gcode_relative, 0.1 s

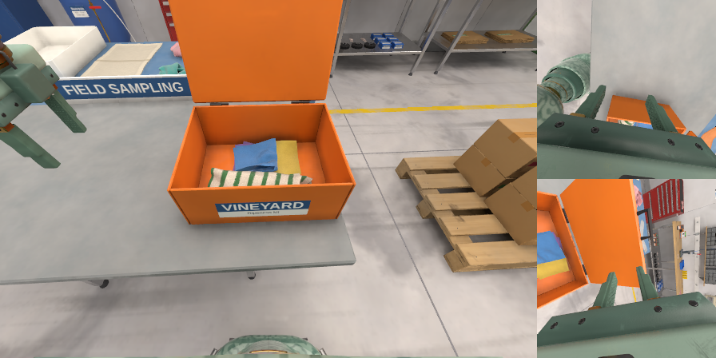R 614 -64 460, 77 19 -61, 61 5 79, 35. L 417 328 241, 1 -1 -100, 100 3 1, 70. Base. Head 0 52. Camera 162 0 468, 62 0 -78, 0 -100 0

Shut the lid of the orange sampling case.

T1 G91 G1 X9.5 Y9.6 Z3.9 A-0.1 B-1.1 C-0.2 S31.9
